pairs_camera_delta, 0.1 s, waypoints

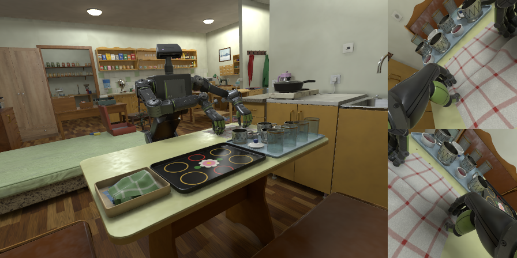R 148 16 1224, 6 97 23, 67 13 -73, 27, tips 15 23 125, 21 66 125, 4 64 125, -12 63 122, -28 66 109. L 319 -23 1335, 7 97 23, -43 -18 88, 25, tips 15 -24 125, 21 -64 126, 4 -64 125, -13 -64 121, -27 -70 110. Base. Camera 328, -7 -97 -23

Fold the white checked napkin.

R: position x=-1 y=+4 z=+1 rotation rx=-0.4 ry=+0.3 rz=+0.1 grip=-10 thumb thumb_x=+0 thumb_y=+6 thumb_z=+0 index index_x=+0 index_y=-5 index_z=+0 middle middle_x=+0 middle_y=-5 middle_z=+0 ring ring_x=+0 ring_y=-6 ring_z=+0 little little_x=+0 little_y=-6 little_z=+0 | L: position x=+1 y=+4 z=+1 rotation rx=+0.6 ry=+0.3 rz=+0.5 grip=-11 thumb thumb_x=+0 thumb_y=-5 thumb_z=+0 index index_x=+0 index_y=+6 index_z=+0 middle middle_x=+0 middle_y=+5 middle_z=+0 ring ring_x=+0 ring_y=+4 ring_z=+0 little little_x=+0 little_y=+5 little_z=+0 | base forward=-1 left=+0 turn_left=+0.0
